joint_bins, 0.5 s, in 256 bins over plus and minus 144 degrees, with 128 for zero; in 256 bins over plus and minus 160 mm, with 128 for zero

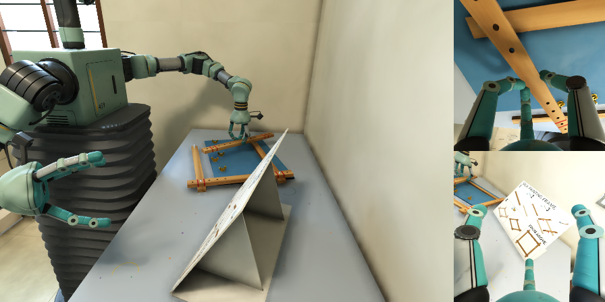R joints -36 27 64 132 -82 71 -155, 295 -396 244, 86 50 -7, 50 -86 -4, 142, tips 0 -82 147, 71 41 147, -71 41 147. L joints 94 46 -112 89 -111 84 -33, 533 312 67, 0 0 -100, 64 -77 0, 21, tips 0 27 146, 6 -13 141, -7 -13 141. Torso joints 381. Base. Camera 583 -795 500, -9 91 -41, 99 11 1

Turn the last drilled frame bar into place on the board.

128 128 128 128 128 128 128 255 128 128 128 128 128 128 128 128 128 129 129 127 129 129 127 113 12 128 128 128 128 128 128 128 128 128 128 128 128 128
